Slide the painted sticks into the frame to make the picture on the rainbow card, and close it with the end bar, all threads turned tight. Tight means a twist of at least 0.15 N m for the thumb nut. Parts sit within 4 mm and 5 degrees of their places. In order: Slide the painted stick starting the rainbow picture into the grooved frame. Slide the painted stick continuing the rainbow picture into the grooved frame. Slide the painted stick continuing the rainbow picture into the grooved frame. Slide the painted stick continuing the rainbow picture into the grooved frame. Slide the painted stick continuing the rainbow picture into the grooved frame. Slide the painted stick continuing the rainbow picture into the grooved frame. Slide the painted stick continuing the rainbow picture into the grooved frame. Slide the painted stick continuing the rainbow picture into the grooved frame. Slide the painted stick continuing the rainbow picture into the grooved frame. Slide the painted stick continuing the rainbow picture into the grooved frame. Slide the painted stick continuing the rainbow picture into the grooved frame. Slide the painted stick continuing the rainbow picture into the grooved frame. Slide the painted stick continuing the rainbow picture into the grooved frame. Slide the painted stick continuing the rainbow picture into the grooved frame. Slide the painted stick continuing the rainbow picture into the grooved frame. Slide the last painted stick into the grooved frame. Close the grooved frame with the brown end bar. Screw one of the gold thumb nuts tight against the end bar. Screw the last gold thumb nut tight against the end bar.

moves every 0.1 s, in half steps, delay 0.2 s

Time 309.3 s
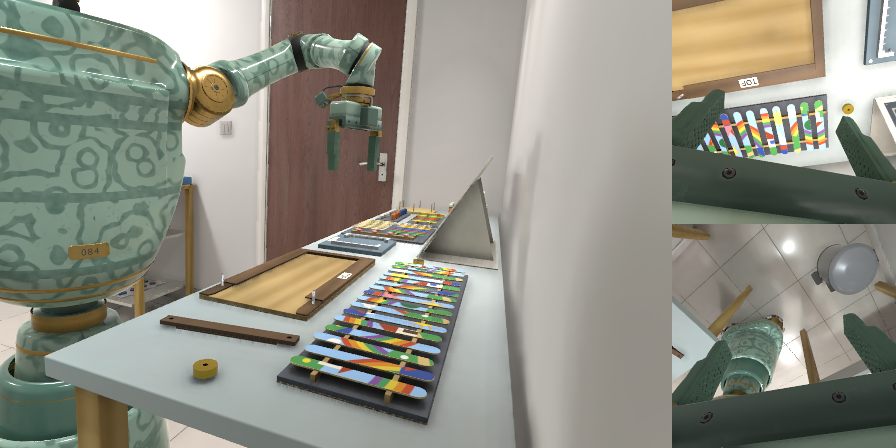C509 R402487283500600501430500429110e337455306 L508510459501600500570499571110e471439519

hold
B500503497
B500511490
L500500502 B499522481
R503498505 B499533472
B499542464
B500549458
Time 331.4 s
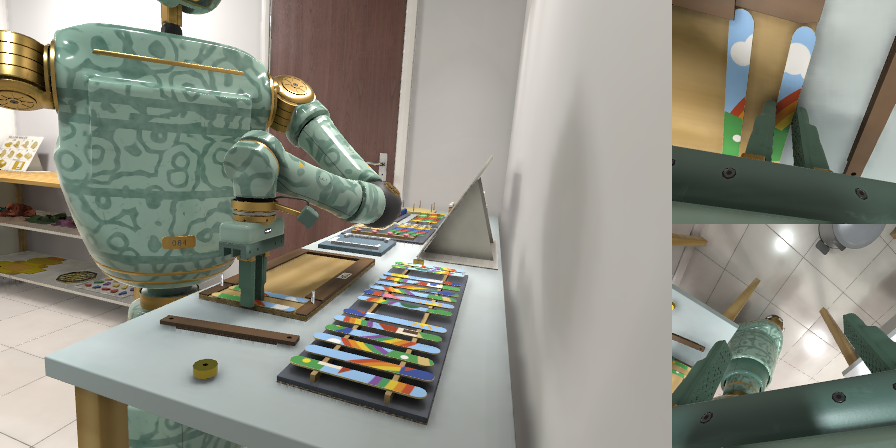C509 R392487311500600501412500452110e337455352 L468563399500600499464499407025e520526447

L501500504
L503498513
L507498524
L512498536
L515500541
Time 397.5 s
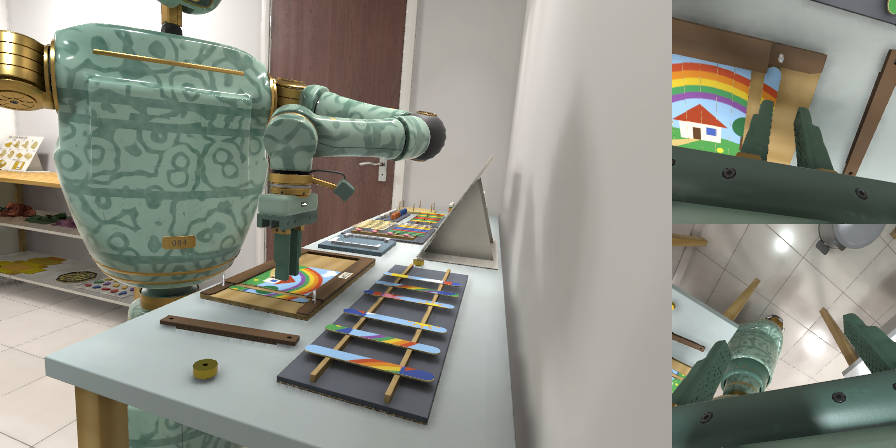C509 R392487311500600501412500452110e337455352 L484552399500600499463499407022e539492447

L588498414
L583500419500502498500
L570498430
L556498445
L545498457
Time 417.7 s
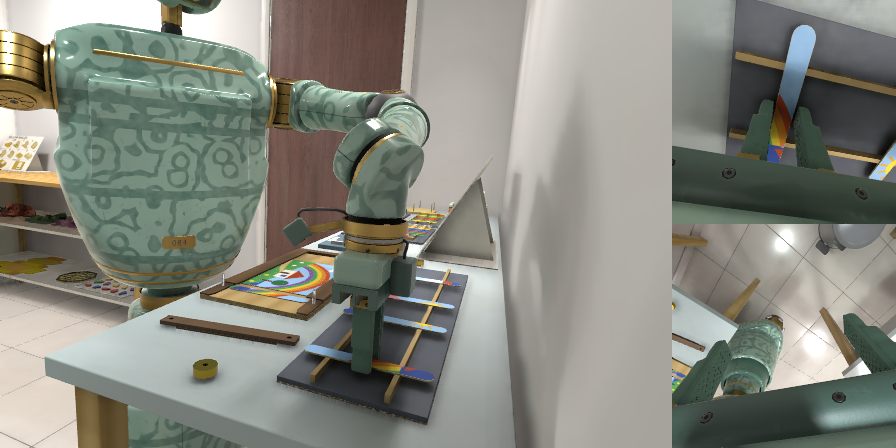C509 R392487311500600501412500452110e337455352 L510561353501600500538500593022e520487422

hold
hold
L500494502500504500495
L497470505500526500500
L491446510500552500500
L475446529500582500500
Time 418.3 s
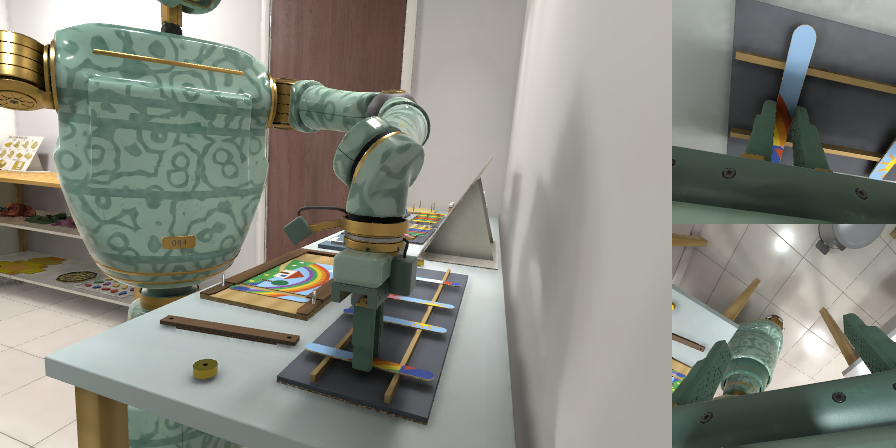C509 R392487311500600501412500452110e337455352 L510558353501600500545500590017e521486422

L458460546500602500500
L449478558502610500500
L446492563502612500500
L444500565502612500500
L443502567502614500500
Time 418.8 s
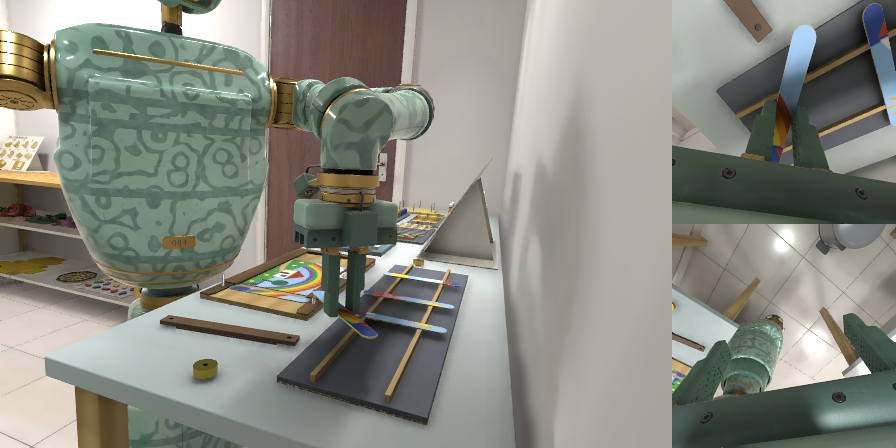C509 R392487311500600501412500452110e337455352 L500549364501600499597499523017e529484430

L442502564502614500500
L444502565502612500500
L444502565502612500500
L444502565500612498500
L444502565500612498500
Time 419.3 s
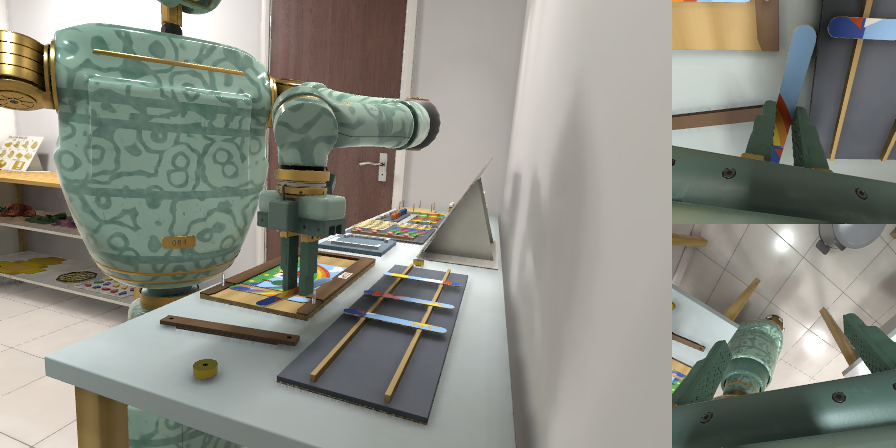C509 R392487311500600501412500452110e337455352 L485550380500600499570499429017e533488435

L444504563500612500500
L447514559502612500500
L450528554500606500500
L464540539500572500500
L480548522500532500500
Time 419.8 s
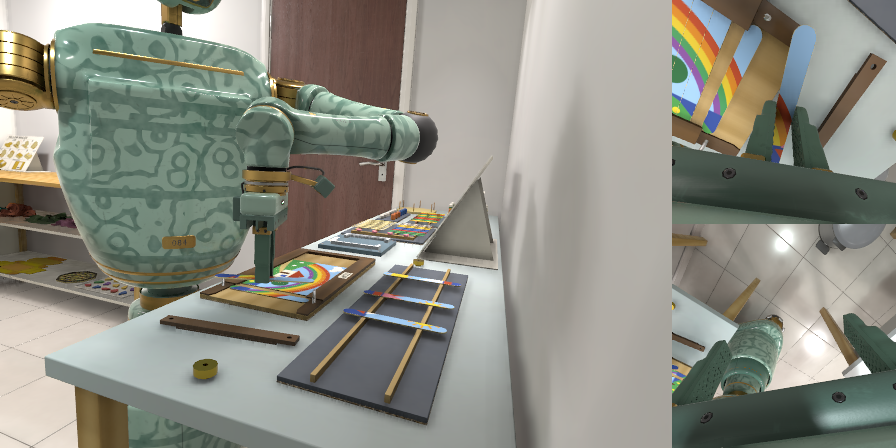C509 R392487311500600501412500452110e337455352 L471553396500600499477499403017e531495436

L491544510
L497534503
L500518500500500500500
hold
hold
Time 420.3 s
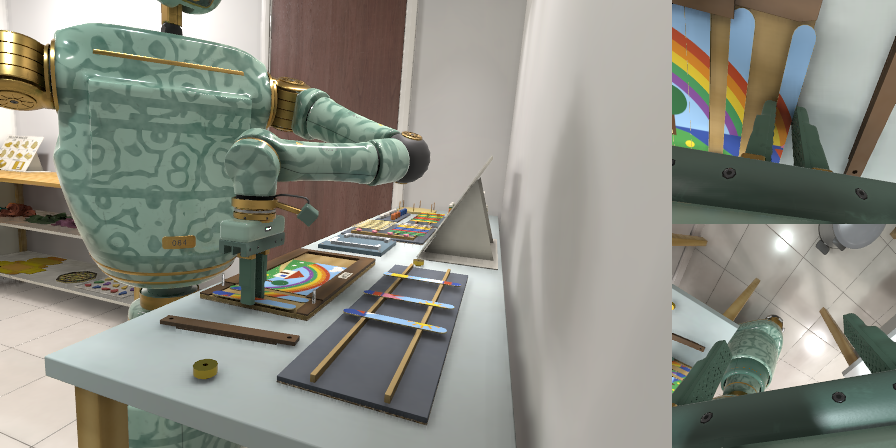C509 R392487311500600501412500452110e337455352 L468562399500600499463499407017e530503438

L500498502500500500510
L500498502500500500505
hold
L504498509
L506498518
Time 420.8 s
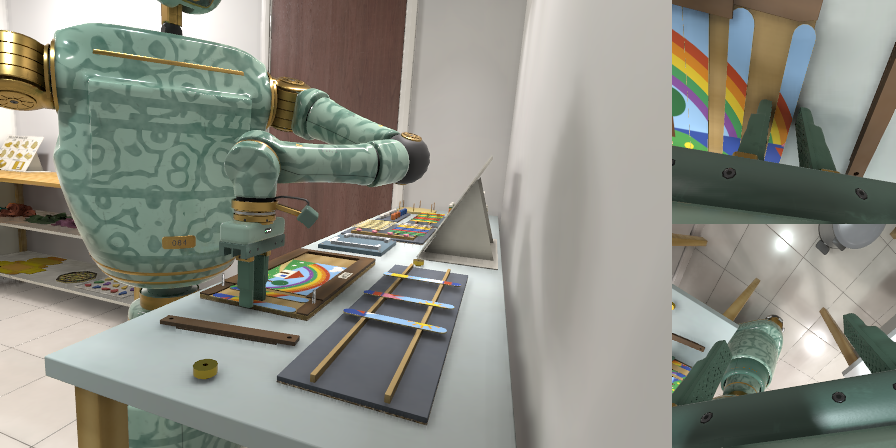C509 R392487311500600501412500452110e337455352 L468563399500600499463499407022e530503438

L511500531
L513500540
L515500541
L513498534
L509500525
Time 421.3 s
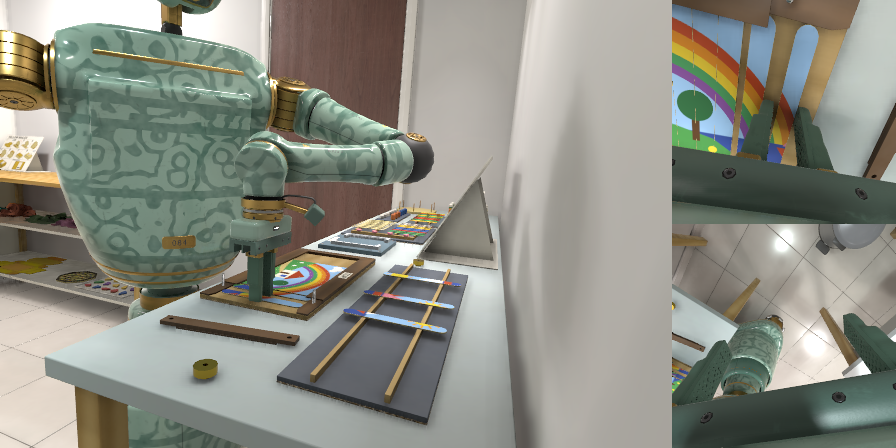C509 R392487311500600501412500452110e337455352 L471562406500600499463499407022e533503442

L507496514
L506474508
L514452501
L542448497e525464526
L576458493e534470555
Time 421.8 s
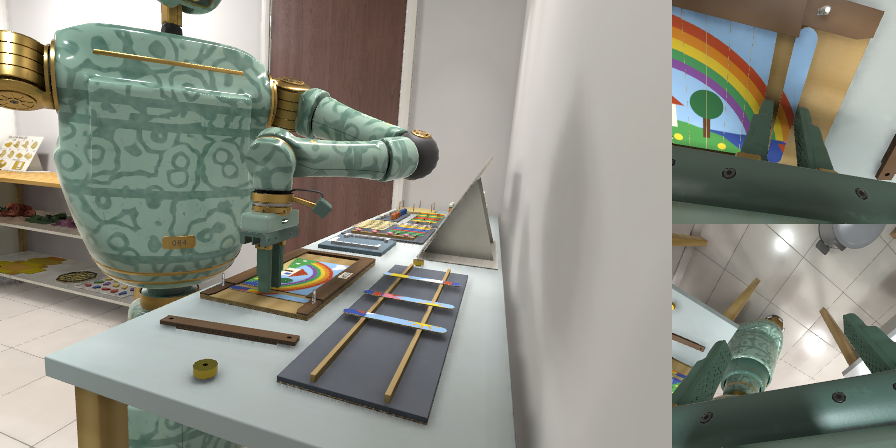C509 R392487311500600501412500452110e337455352 L474557410500600499463499407022e537499447

L603476491
L618490489
L622496488500502500500
L622498489
L618498489
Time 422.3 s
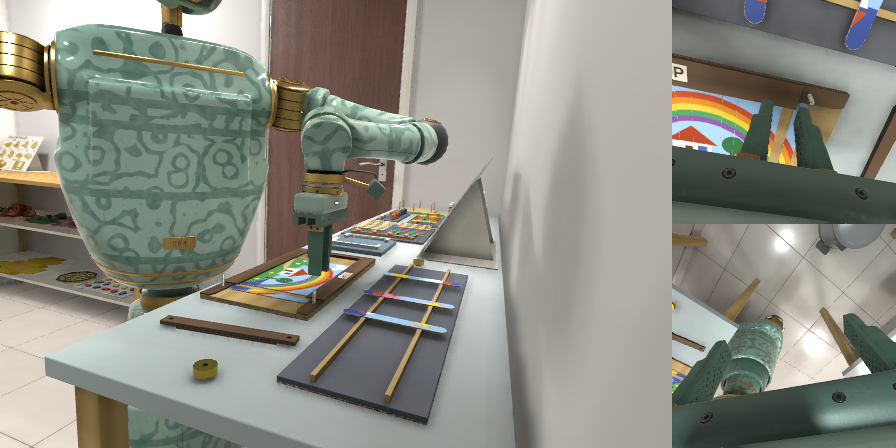C509 R392487311500600501412500452110e337455352 L500551407500600499463499407022e545493465

L611498489500500498500
L593496491
L574498493
L557498495
L546498496
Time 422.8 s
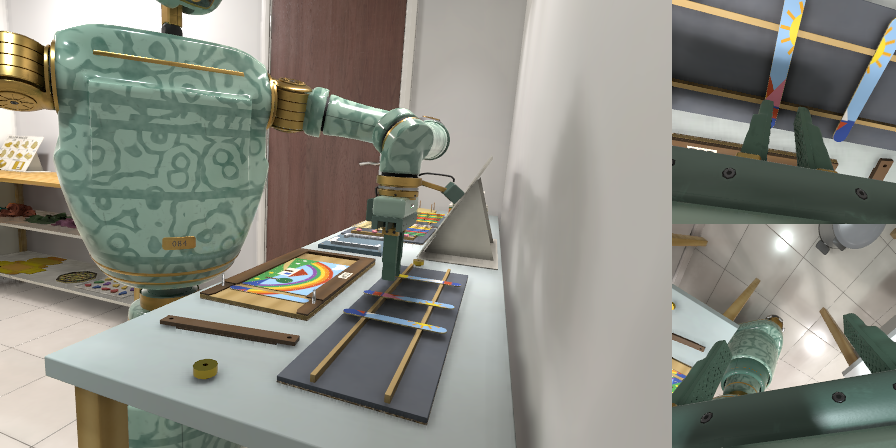C509 R392487311500600501412500452110e337455352 L527551405500600500462500407022e547491475

L527498498
hold
hold
hold
hold
